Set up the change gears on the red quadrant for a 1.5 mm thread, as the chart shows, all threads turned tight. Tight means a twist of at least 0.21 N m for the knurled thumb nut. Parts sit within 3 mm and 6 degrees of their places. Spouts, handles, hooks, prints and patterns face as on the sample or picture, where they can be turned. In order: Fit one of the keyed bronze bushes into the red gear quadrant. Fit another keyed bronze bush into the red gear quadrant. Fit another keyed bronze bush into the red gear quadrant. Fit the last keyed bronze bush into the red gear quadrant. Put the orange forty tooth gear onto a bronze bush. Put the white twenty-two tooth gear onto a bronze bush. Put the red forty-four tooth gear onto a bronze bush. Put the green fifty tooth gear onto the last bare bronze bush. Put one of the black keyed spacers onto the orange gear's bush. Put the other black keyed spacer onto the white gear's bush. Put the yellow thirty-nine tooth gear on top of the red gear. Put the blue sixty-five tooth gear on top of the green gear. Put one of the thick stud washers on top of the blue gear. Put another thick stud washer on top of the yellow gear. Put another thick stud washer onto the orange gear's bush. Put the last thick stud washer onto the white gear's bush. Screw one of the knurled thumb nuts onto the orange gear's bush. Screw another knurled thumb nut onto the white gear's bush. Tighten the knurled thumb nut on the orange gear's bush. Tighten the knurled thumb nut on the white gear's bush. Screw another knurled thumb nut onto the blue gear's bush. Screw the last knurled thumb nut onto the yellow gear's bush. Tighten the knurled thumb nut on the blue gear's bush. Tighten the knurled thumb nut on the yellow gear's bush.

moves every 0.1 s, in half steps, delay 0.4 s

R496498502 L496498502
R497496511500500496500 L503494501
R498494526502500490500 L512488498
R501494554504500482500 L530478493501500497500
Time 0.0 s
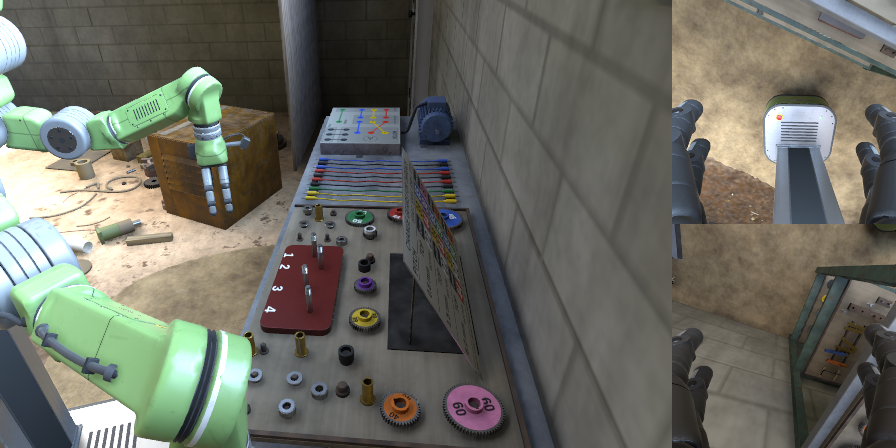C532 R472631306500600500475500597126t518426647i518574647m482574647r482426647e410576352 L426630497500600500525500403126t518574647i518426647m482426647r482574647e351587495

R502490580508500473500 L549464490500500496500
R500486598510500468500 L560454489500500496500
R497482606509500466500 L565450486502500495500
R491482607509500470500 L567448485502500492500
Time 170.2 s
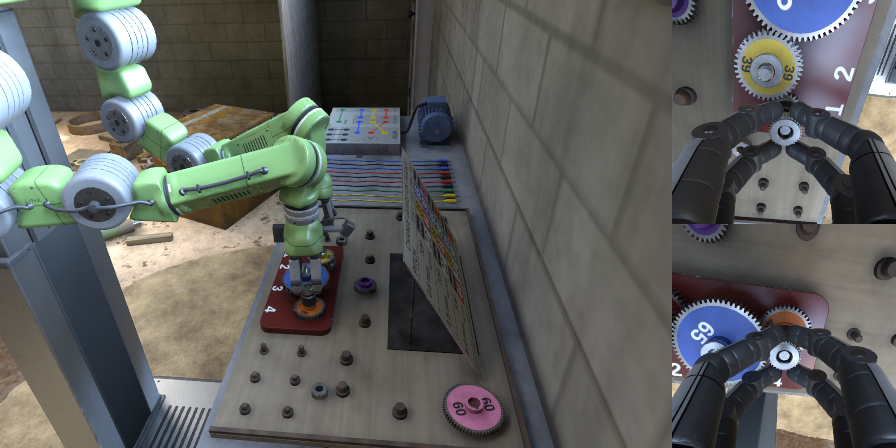C532 R482641422500600500499500400000t519493647i518509648m482510647r482491647e406583412 L484640468500600500400500507005t519512647i518491647m482491647r482510647e416605494

R498496501500622500500i500462473m500464474r500535475 L496498502500620500500
R498496501500620500500m500466475 L497496504500620500500i500537473r500464474
R498496501500620500500t499527483i500463473 L499496503500620500500
R497496499500620500500 L499496503502620499500
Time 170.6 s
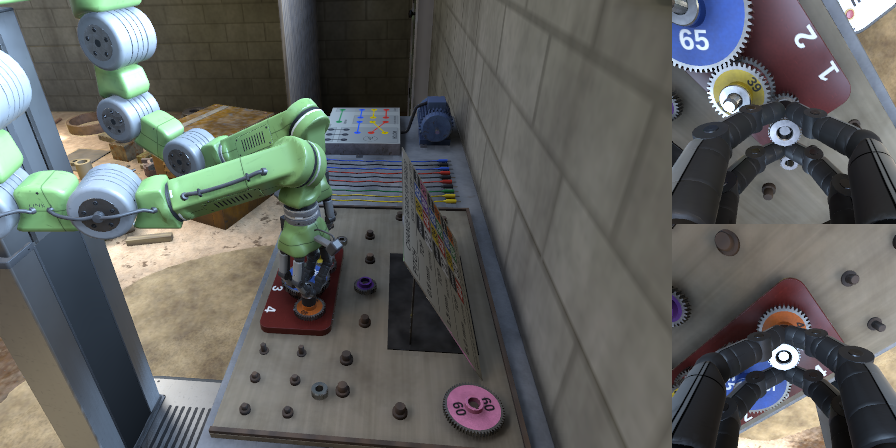C532 R482641422500600500432500427000t519495646i518506646m482506646r482494645e406588412 L484640468500600500431500573000t519508645i518493646m482495645r482507646e415602495

R498496501500622500500 L499496503501620497500t499504503i500501501m500499502r500500501
R498496501500622500500 L499496503499620498500t499501503m500500502r500498501
R496496502500620500500 L499496503500620500500
R498496501500620500500e510532502 L499500503500620500500t499500500i500505498m500504499r500496499e496458502
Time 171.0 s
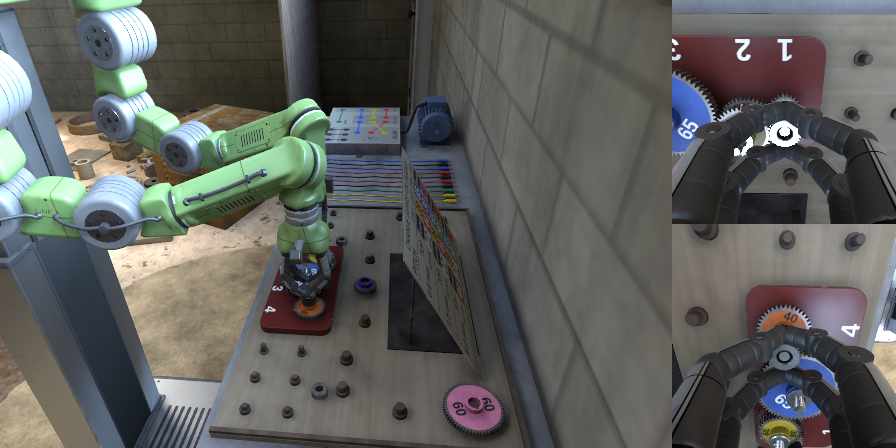C532 R482641422500600500402500518000t519496646i518506646m482504645r482496644e407592412 L483641468499600500524500597000t519505644i518495646m482496645r482506645e414598495

R498496501500622500500 L499500503500622500500t499488494i500523488m500521489r500479489e496468502
R496496502500622500500e506514499 L498500501500622500500t499478487i500536477m500534478r500466478
R496496502500620500500e502498499 L499500503501620497500t499474483i500541469m500539470r500460470e502504499
R496496502500620500500e500496500 L499500503499620498500
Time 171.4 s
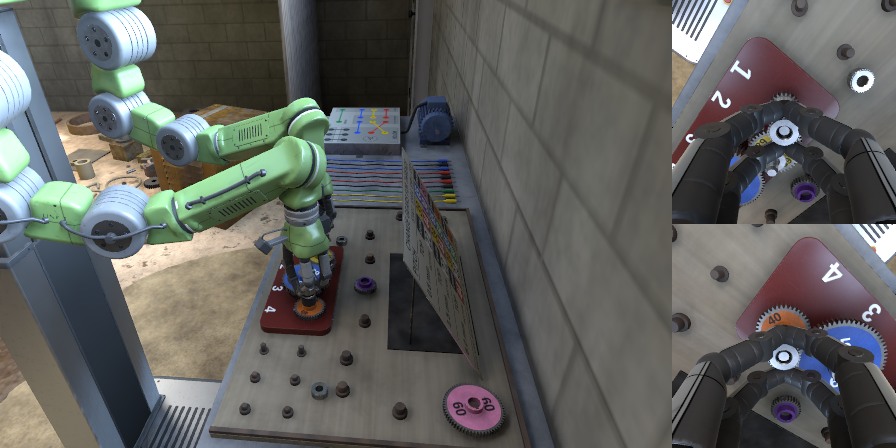C532 R482641422500600500453500588000t519497646i518506646m482504645r482496645e408597412 L483640468500600500591500542000t519506646i518492648m482494647r482507647e413594496

R496496502500620500500e502500499 L499498503500620500500i500541470r500461471e502506499
R498496501500620500500e502496499 L499498503500620500500m500538471e504506498
R496496502499620498500e500496500 L499498503499622498500e502506499
R498496501499620498500t499526483m500467475r500533476e498496501 L498498501499622498500i500540471m500537472r500462472e502502499
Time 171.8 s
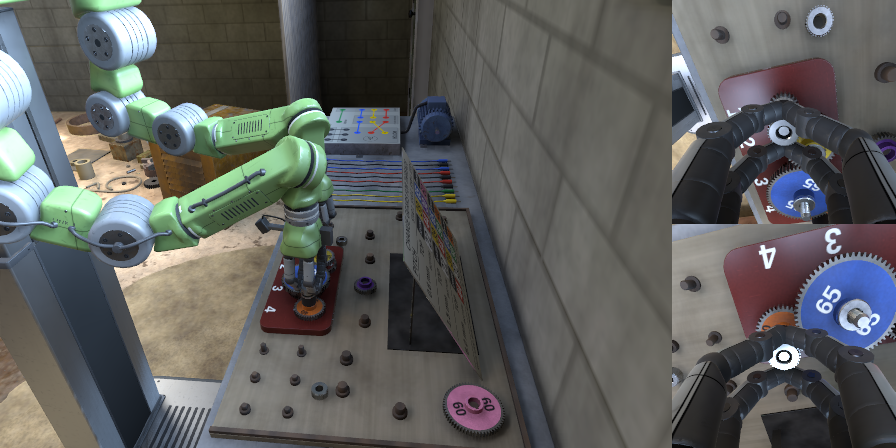C532 R483641422500600500539500592000t519497646i518506646m482504645r482496645e409601413 L483641468500600500590500455000t519503645i518494647m482496646r482506647e412589496

R498496501502620499500t499518489i500472482m500476484r500524484e502496499 L498498501500620500500t499484490i500530480m500528481r500471481e504502498
R498496501502614499500t499501497i500492495m500495496r500505496 L500498500500612500500t499500498i500509494m500506495r500492494
R498496501500572500500t499489500i500508500m500510501r500490501 L500498500500570500500t499511501i500492499m500490500r500508499
Rt499489501i500511501m500513502r500487502 L498498501499526498500t499511502i500490500m500488501r500510500
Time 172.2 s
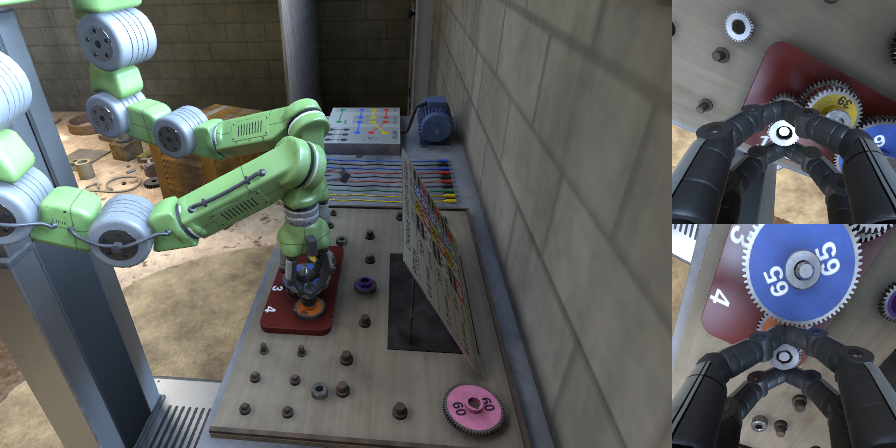C532 R482641422500600500596500527000t519497646i518506646m482504645r482496645e409601413 L483641468500600500521500402000t519503645i518494647m482496646r482506646e412590496

R496496502500504500500t499489501i500512501m500513502r500486502 Lt499511502i500489500m500487501r500510501
R496498502i500508501m500510502r500489502 Li500492501m500490501r500508501
Rt500498500i500502500m500502500r500496501 Lt500502500i500498500m500497500r500503500
Rt500501500i500499500m500499500r500501500 Lm500501500r500500501
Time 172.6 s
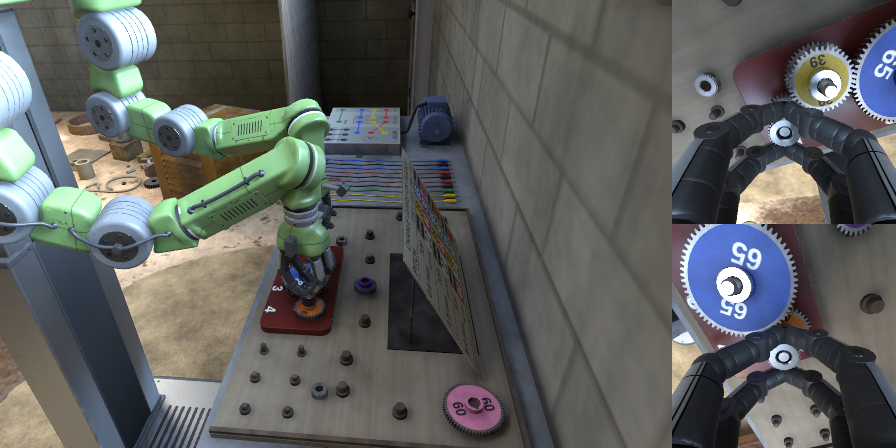C532 R482641422500600500589500455000t519493645i518507645m482506645r482495644e409602413 L483641469500600500449500414000t519507645i518493646m482495645r482508646e412589496

Rr500503500 Lt500499500r500499500
L497498499
R496498500m500499500 Lr500499500
L496498500
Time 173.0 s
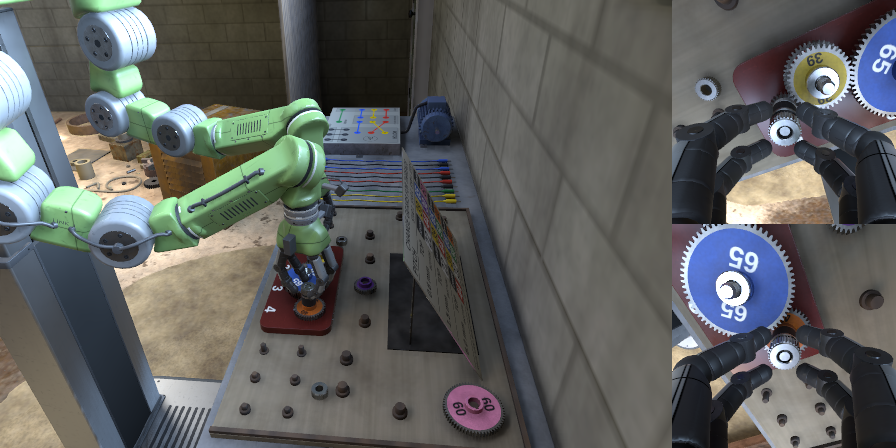C532 R482641422500600500588500453019t518483646i518518647m482518647r482481647e409602413 L483641469500600500448500415018t518517647i518483646m482482647r482518646e412589496

hold
hold
R497500499500450500500 L500498500500452500500
R497500499500400500500 L499498498500402500500
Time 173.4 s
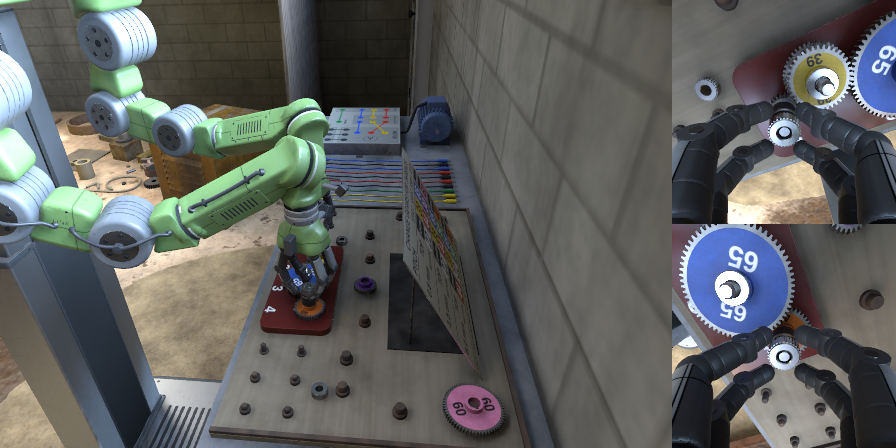C532 R482641422500600500588500453016t518484646i518516646m482517647r482484647e409602413 L483641468500600500448500415017t518516646i518483646m482484646r482517647e412589496

R497498499499382498500 L497500499500380500500
R497498499499382498500 L497500499500380500500
R498498501500380500500 L498498501500380500500
R498498501500378500500 L498498501500380500500
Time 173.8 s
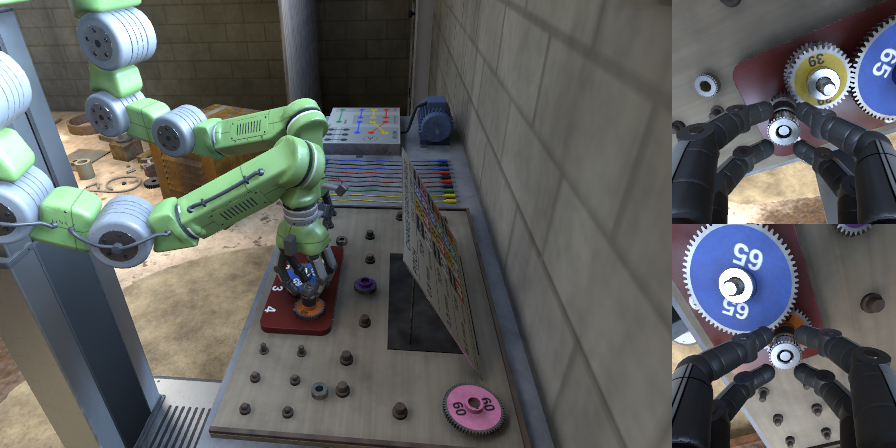C532 R482641422500600500594500466016t518484646i518516646m482516647r482484647e409601413 L483640468500600500460500408017t518516646i518484646m482484646r482516647e412590496

R497500499500378500500 L498498501500378500500
R497500499500380500500 L497500499500380500500
R498498501500380500500 L497500499500380500500
R498498501499380498500 L498500501500380500500
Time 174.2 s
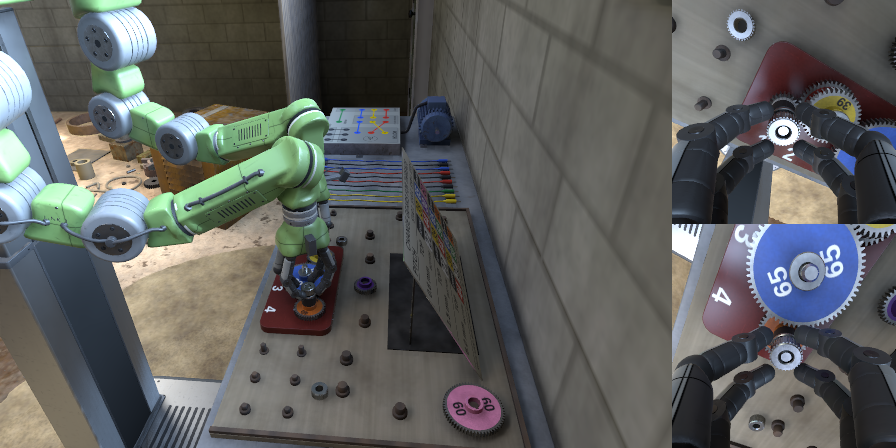C532 R482641422500600500586500551016t518484646i518516646m482516647r482484647e408598412 L483641468500600500545500411017t518516646i518484646m482484646r482516647e413594496

R498498501499380498500e498474501 L498498501500380500500e506510499
R498498501498380501500 L498498501500380500500
R498498501500380500500 L497498499500378500500
R497500499500380500500 L498500501500380500500
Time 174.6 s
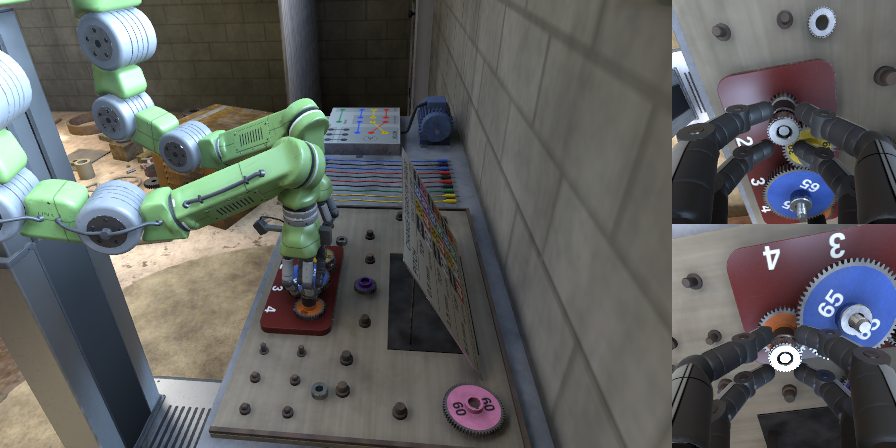C532 R482641422500600500514500599016t518484646i518516646m482516647r482484647e407594412 L483641468500600500598500480017t518516646i518484646m482484646r482516647e414599495

R497498499500380500500e500492500 L498498501500380500500
R497498499500380500500 L498500501500380500500
R498498501500378500500 L497500499500380500500
R498498501499380498500 L497496499500380500500
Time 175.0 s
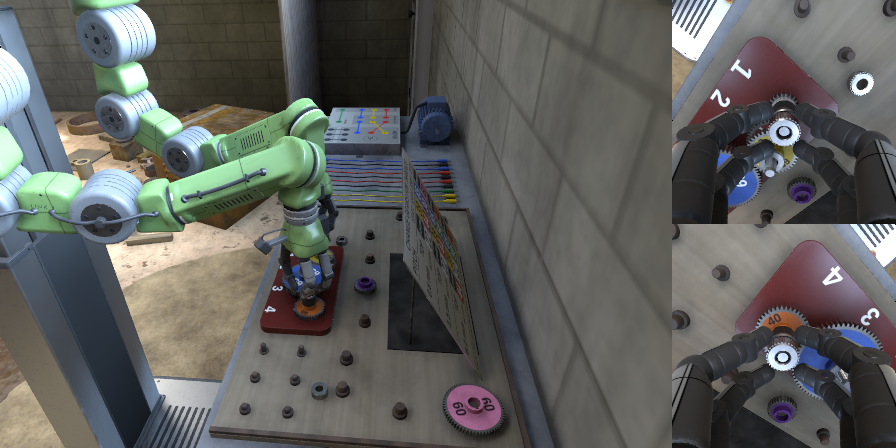C532 R482641422500600500432500573016t518484646i518516646m482516647r482484647e406589412 L483641468500600500577500564017t518516646i518484646m482484646r482516647e415602495

R498500501499380498500 L498498501500380500500
R497498499500380500500t500502500i500498500m500497500r500503500 L498498501500380500500t500497500i500502500m500502500r500497500
R497498499500378500500t500504500i500496500m500495500r500505500 L498500501500380500500t500495500i500504500m500504500r500495500
R498498501500378500500t500504500i500495500m500495500r500505500 L498500501500380500500m500504500r500494500
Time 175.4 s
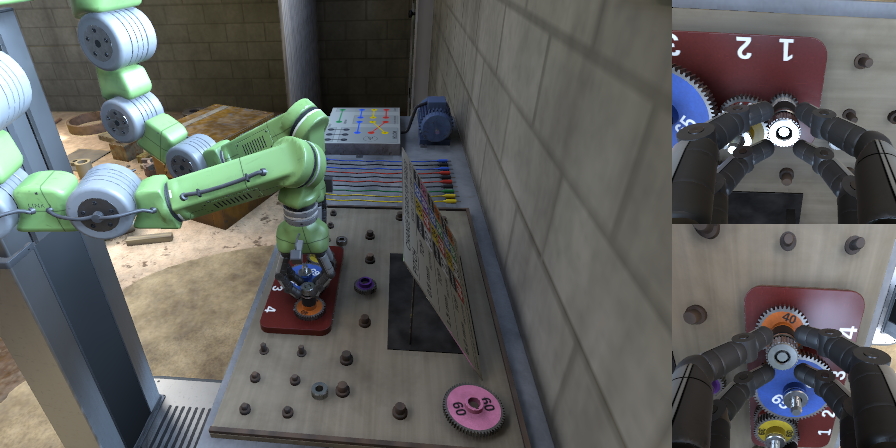C532 R482641422500600500400500493016t518484646i518516646m482516647r482484647e406586412 L483641468500600500499500600017t518516646i518484646m482484646r482516647e416606494

R498498501500380500500t500504500i500495500m500495500r500505500 L498500501499378498500t500495500i500504500m500505500r500494500
R498498501500396500500t500499500i500495500m500495500r500505500 L498498501499396498500t500495500i500504500m500505500r500494500
R497500499500478500500i500495500m500495500r500505500 L496498500500478500500t500495500i500504500m500505500r500499500
R497500499500568500500i500499500m500495500r500506500 L497498499500568500500t500501500i500504500m500505500
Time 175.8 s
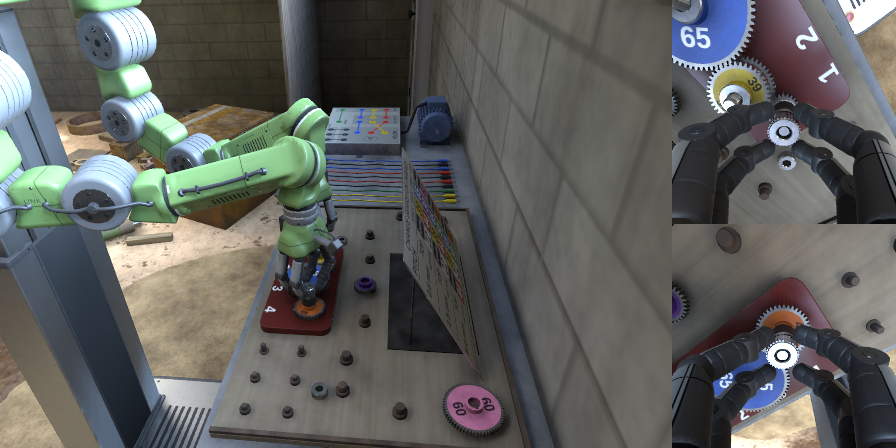C532 R482641422500600500443500418013t518486646i518515646m482514647r482486647e405583412 L483641468500600500422500562013t518514647i518485646m482486646r482514647e416606494

R497498499500612500500t500505499i500492497m500493497r500508497 L497498499500612500500i500499500m500505500
R498498501500620500500t500517493i500478488m500478487r500522487 L497498499500620500500t500493497i500509496m500508496r500489495
R498500501499622498500t500526486i500466477m500466475r500534475 L497498499500620500500t500481491i500523487m500522487r500473486
R496498502499622498500t500526484i500464474m500463472r500537472 L497498499500622500500t500472484i500536477m500533476r500463475
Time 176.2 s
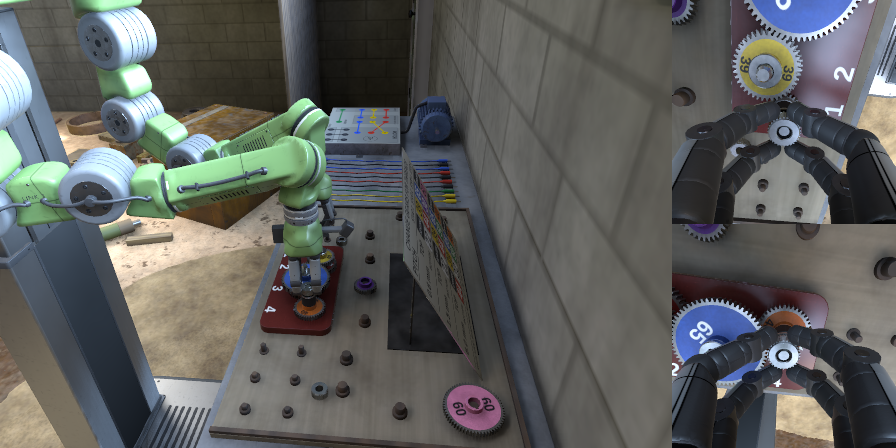C532 R482641422500600500499500400007t518487646i518510647m482509647r482491647e405580412 L483641468500600500400500507004t519509647i518489647m482490647r482508647e416606494

R497496499502622499500t499523486i500466476m500464474r500536474 L497498499500622500500t499474483i500536475m500535474r500462473
R498496501502620499500 L497496499500620500500
R498496501499620498500 L496496500500620500500t499477485i500535476
R498496501498620501500e517564502 L496496500500620500500e487436505
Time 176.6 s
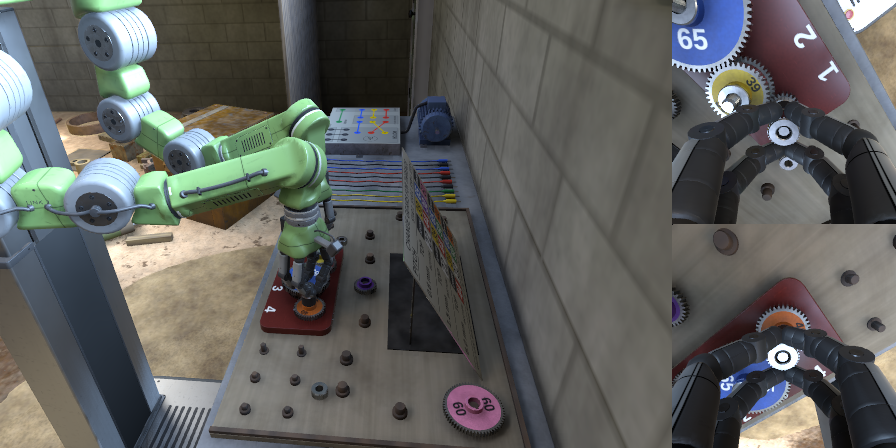C532 R482641422500600500424500435000t519494644i518505645m482505645r482495645e406585412 L483641469500600500439500579000t519505646i518492645m482495646r482507646e415602495

R499496498500622500500 L497496499500620500500
R499496498500620500500t499497504i500501503m500499502r500501502 L496496500500620500500
R497496499500620500500i500500502 L496496502500620500500e500494500
R496496497500620500500t499498504r500501501e505512502 L498496501500620500500
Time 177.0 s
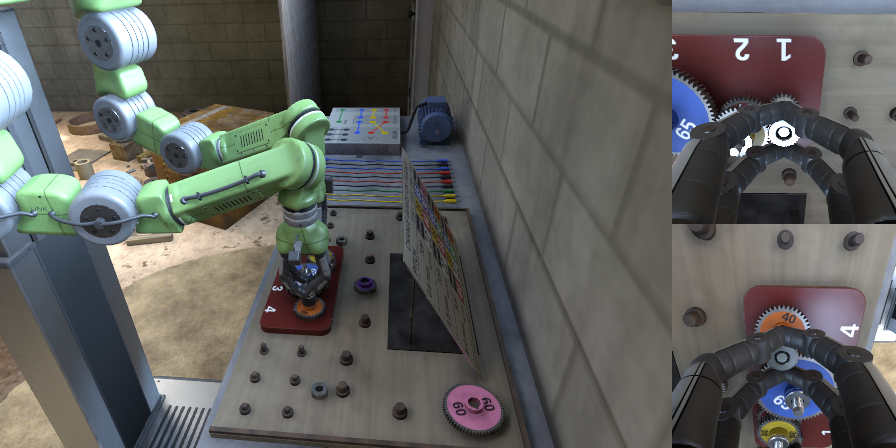C532 R482642422500600500402500518000t519497643i518503644m482505645r482495645e406590412 L483641468500600500524500597000t520503644i518493645m482496645r482505645e414599495

R496500497500620500500t499505498i500488495m500487494r500513494 L496496502500620500500
R496500497500620500500t499513493i500478488m500476487r500524487e504502500 L496496502500620500500
R496500497500620500500t499514492i500476486m500474485r500525485e503498501 L496496502499620498500e504518498
R495500498500622500500t499517489i500470480m500468479r500531479e502496499 L498496501499622498500
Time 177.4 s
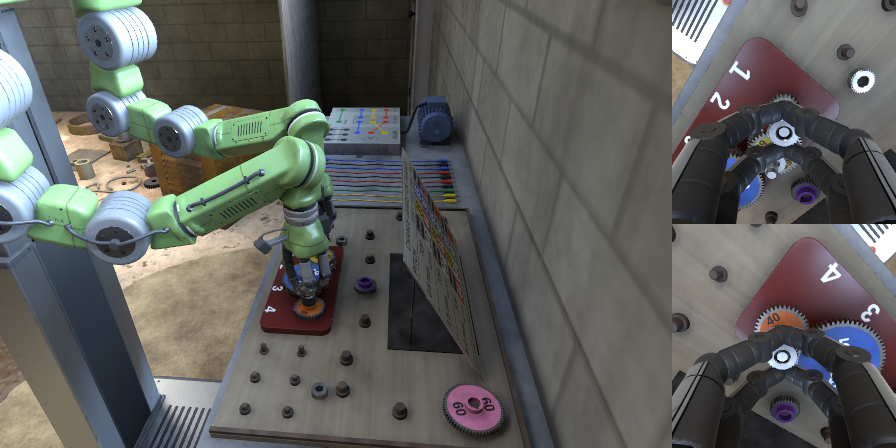C532 R482641422500600500453500588000t520496645i518505647m482507647r482494647e408601413 L483641468500600500591500542000t520503644i518493645m482496645r482505645e412590496

R495500498500620500500t499518489i500468479m500467479r500532479e504496500 L498496501500620500500e505512497
R495500498501620502500t499520487i500464475m500464475r500535475e502494499 L498496501502620499500e505508497
R495498498501620502500t499522486i500462472m500462472r500538472e502494499 L498496501499620498500e504508498
R496500500500620500500t498521487i500463473m500463473r500536474 L498496501500622500500m500534475r500464474
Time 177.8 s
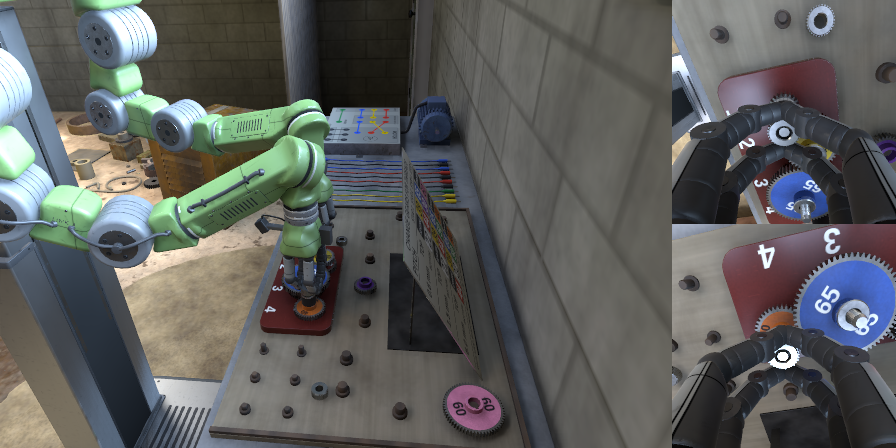C532 R483641422501600500539500592000t520498645i518504647m482506647r482495647e409601413 L483641468500600500590500455000t520502644i518493645m482496645r482505645e412588496

R496500500500620500500t499513492i500472481m500472482r500527482 L498496501500622500500t499485491i500526485m500525484r500473483
R496500500500612500500t499497499i500492493m500493494r500506494 L497496499500612500500t499501498i500507496m500505496r500493495
R496500500500572500500t499485503i500508499m500509500r500490500 L497496499500572500500t499512502i500493501m500490501r500509501
R496498500500526500500t499485503i500510500m500510500r500489500 Lt499512502i500491502m500489501r500510501
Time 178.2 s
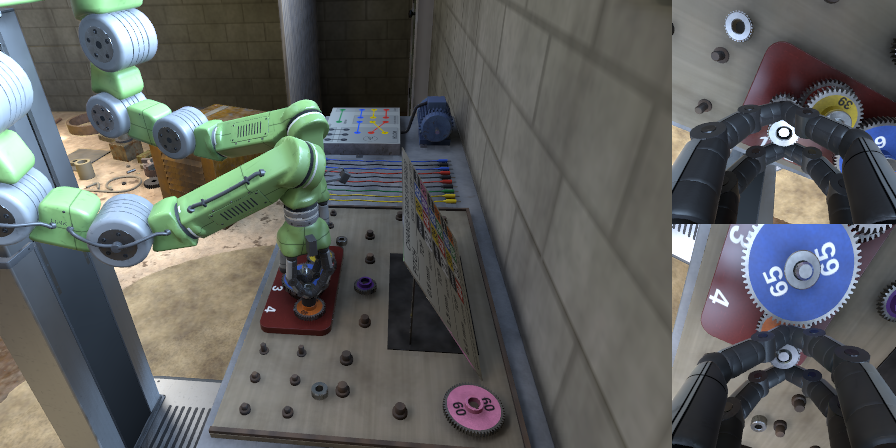C532 R483641422500600500596500527000t520499644i518506647m482505647r482496647e409601412 L483641468500600500522500402000t520502644i518493645m482496645r482505645e412590496

Rt499485504i500513502r500488501 L497496499499504498500t499511503i500490503m500490502r500510502
Ri500510501m500506501r500490501 Lt499505501i500492501m500493501r500508501
Rt499498500i500503500r500497500 Li500498500m500498500r500503500
Rt499501500m500501500
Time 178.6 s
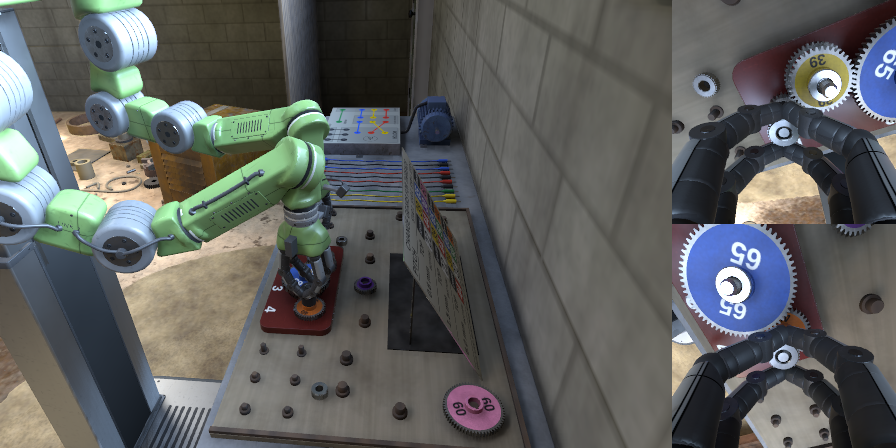C532 R483642422500600500589500455000t520497643i518505645m482507646r482494645e410604413 L483641468500600500449500414000t520506644i518492645m482493645r482507645e412587496

Ri500498500r500502500 Lt500499500r500499500
Rt500501500 L498498501i500501500
R498498501
hold
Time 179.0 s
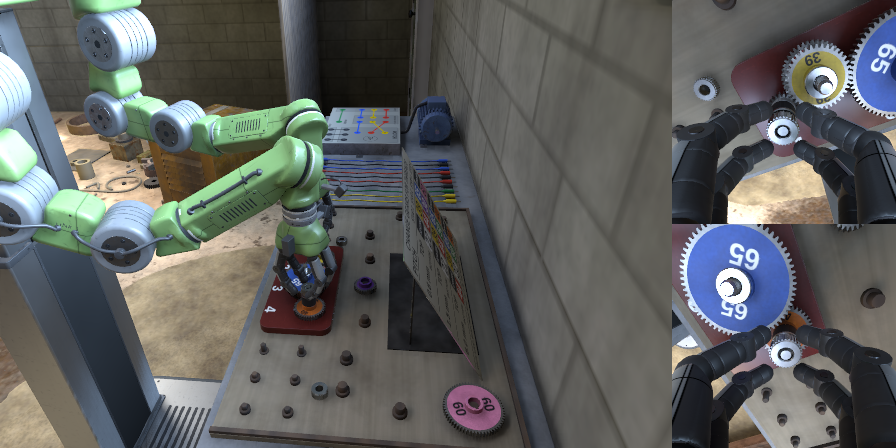C532 R482641422500600500588500453019t519483647i518518647m482516647r482482647e410604413 L483641468500600500448500415018t518517647i518483647m482483646r482517647e411587496

hold
hold
R498498501500452500500 L498500501500450500500
R500498500500402500500 L498500501500400500500
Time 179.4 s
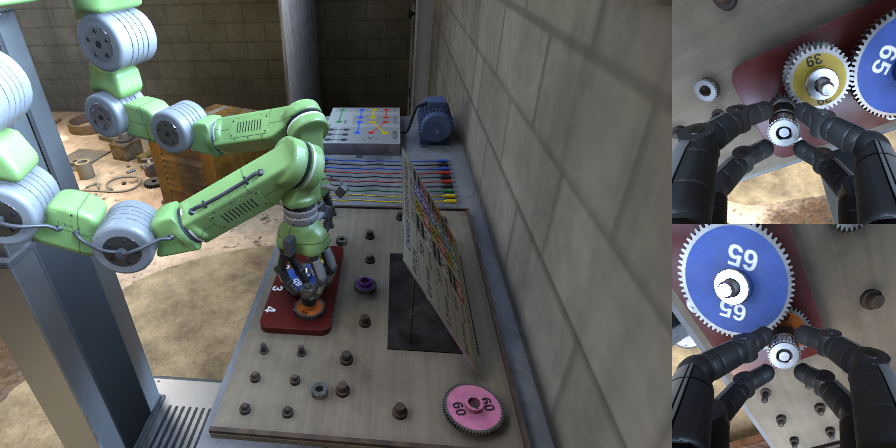C532 R482641422500600500588500453016t518484647i518516647m482516647r482483647e410604413 L483641468500600500448500415016t518516647i518484647m482484646r482516647e411587496

R498500501500382500500e496472500 L498498501500380500500e510538497
R497500499500382500500 L497498499500380500500
R497498499500382500500 L497500499500380500500
R497498499499382498500 L497500499500380500500
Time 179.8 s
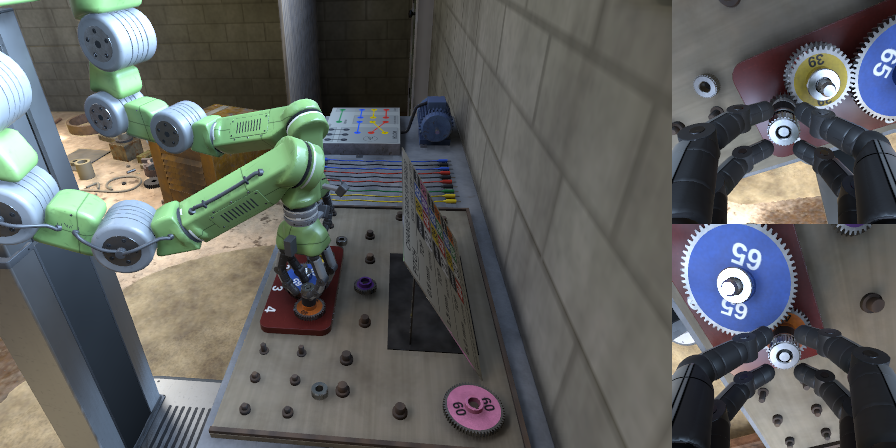C532 R482641422500600500594500465016t518484647i518516647m482516647r482484647e410604413 L483641468500600500460500408016t518516647i518484647m482484646r482516647e412588496

R498500501500382500500 L498498501500380500500
R498500501500380500500 L498498501500380500500
R498498501500382500500 L498498501500380500500
R498498501500382500500 L497500499500380500500
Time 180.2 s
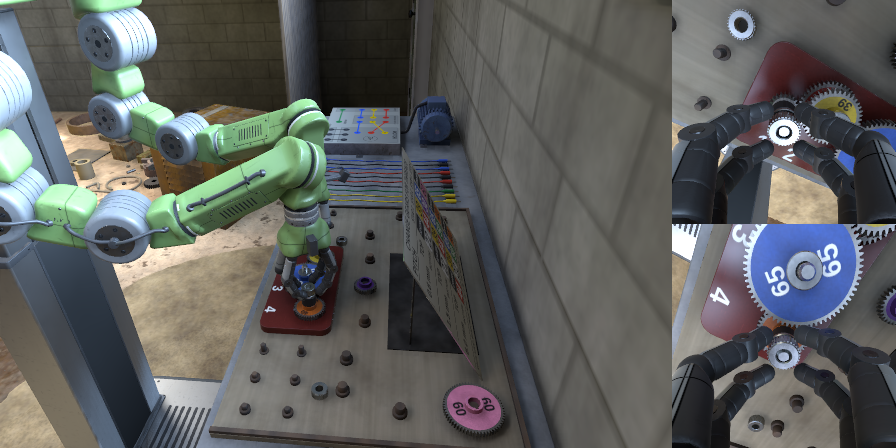C532 R482641422500600500587500550016t518484647i518516647m482516647r482484647e408599412 L483641468500600500546500411016t518516647i518484647m482484646r482516647e413594496

R497498499500382500500 L497500499500380500500
R497500499499382498500e500492500 L497498499500380500500e505502497
R498498501499380498500 L498498501500380500500
R498498501500380500500 L498500501500380500500
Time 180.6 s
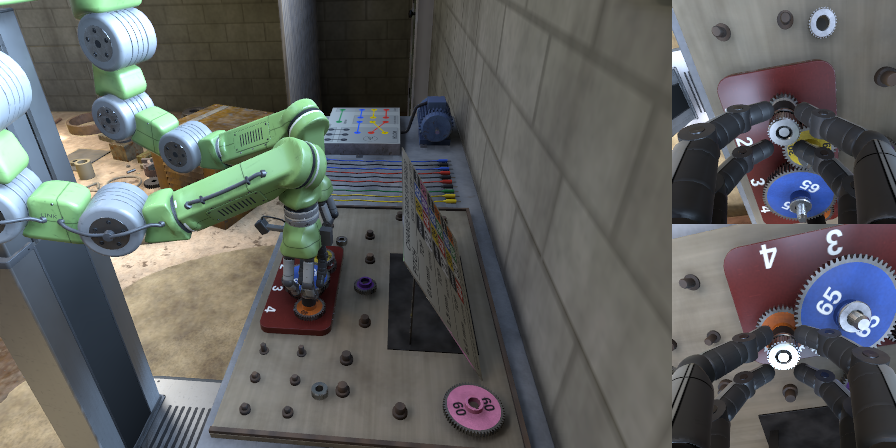C532 R483641422500600500516500599016t518484647i518516647m482516647r482484647e408595412 L483641468500600500598500480016t518516647i518484647m482484646r482516647e414599495

R496498500500382500500 L498500501500380500500
R497500499500382500500 L498498501500380500500
R498500501499380498500 L498498501500380500500
R498498501500380500500 L499498498500380500500
